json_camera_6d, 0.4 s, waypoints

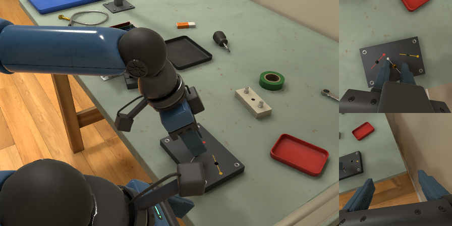R 38 161 434, 62 38 68, 40 59 -70, 94. L 50 55 657, 41 65 64, 17 64 -75, 26. Camera 517, 0 -77 -64
{"right": {"position": [0.038, 0.161, 0.434], "rotation": [0.672, -0.708, -0.217, 0.401, 0.594, -0.697], "gripper": 0.094}, "left": {"position": [0.050, 0.055, 0.657], "rotation": [0.897, -0.417, -0.147, 0.172, 0.636, -0.752], "gripper": 0.026}}

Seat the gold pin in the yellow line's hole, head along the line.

{"right": {"position": [0.038, 0.161, 0.434], "rotation": [0.672, -0.708, -0.217, 0.401, 0.594, -0.697], "gripper": 0.094}, "left": {"position": [0.050, 0.068, 0.667], "rotation": [0.897, -0.417, -0.147, 0.172, 0.635, -0.753], "gripper": 0.026}}
